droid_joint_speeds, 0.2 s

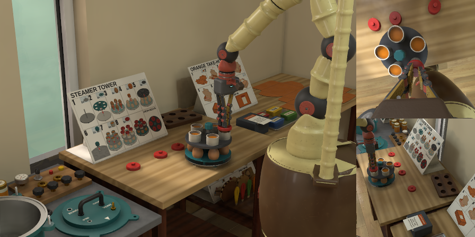R joints 20 -17 34 121 0 42 20, 359 -114 165, 0 0 -100, -64 -77 0, 14. Torso joints 226. Base. Camera 75 1824 928, 22 -91 -36, -97 -24 0

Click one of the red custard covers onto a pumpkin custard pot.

[-0.01, 0.02, 0.03, 0.00, 0.00, -0.05, 0.01, 0.95, 0.000, 0.000, 0.000, 0.00]
